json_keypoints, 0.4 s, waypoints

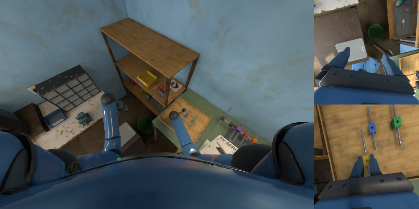R 478 -200 67, 30 -31 -90, -71 -70 0, 21. L 477 273 237, 17 2 -98, 32 -95 3, 94. Base. Camera 99 -1 955, 51 -1 -86, -3 -100 0
{"right": {"points": [441.1, -163.3, 175.6, 492.0, -186.1, 67.5, 463.0, -214.6, 67.5]}, "left": {"points": [456.4, 270.6, 355.5, 495.7, 219.5, 239.3, 458.7, 327.3, 235.4]}, "base": [0.0, 0.0, 0.000]}

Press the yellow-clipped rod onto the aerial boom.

{"right": {"points": [384.1, -289.8, 261.1, 427.5, -320.1, 152.9, 413.2, -334.1, 153.0]}, "left": {"points": [455.9, 270.3, 355.8, 495.2, 219.3, 239.6, 458.2, 327.0, 235.7]}}
